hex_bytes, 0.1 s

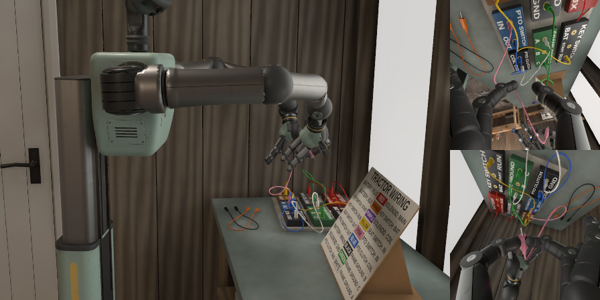R 291 330 1628, 3 77 64, -92 27 -28, 5, tips 0 -15 129, 23 91 138, 0 8 131, -23 91 138. L 264 386 1830, 7 87 -48, 96 -19 -22, 21, tips 0 20 145, 23 -102 130, 0 -19 147, -23 -100 131. Base. Camera 606, 0 19 98, 100 -1 0

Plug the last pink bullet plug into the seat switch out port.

800800800800800800FFF8008008008008008008008008008008008007628757DA7CD792982D60800800800800800800800800800800800800800800800
